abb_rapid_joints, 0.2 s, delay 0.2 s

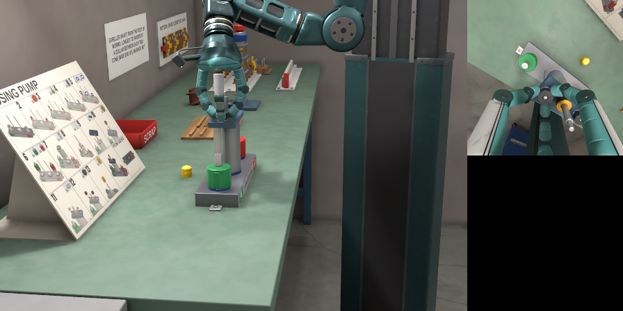R joints 62 5 108 42 -108 106, 293 -247 176, -1 0 -100, -88 -47 0, 23, tips 0 -19 152, 16 9 152, -19 11 152. Torso joints 837. Base. Camera 1391 440 477, -82 -49 -29, -51 86 -3
MoveAbsJ [61.6,5.3,108.2,42.3,-108.0,106.1], vmax, fine, tool0;
g_MoveTo 23.0;
Set_thumb [0.0,-18.8,152.1];
Set_index [16.4,9.5,151.7];
Set_middle [-18.7,10.8,151.6];
Set_torso [837.3];
Set_base [0.0,0.0,0.0];

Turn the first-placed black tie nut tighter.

MoveAbsJ [60.6,0.9,113.9,36.1,-95.3,123.1], vmax, fine, tool0;
g_MoveTo 6.2;
Set_thumb [0.0,1.7,141.5];
Set_index [-7.7,-4.6,136.1];
Set_middle [6.3,-3.9,135.7];
Set_base [-0.1,0.0,0.0];
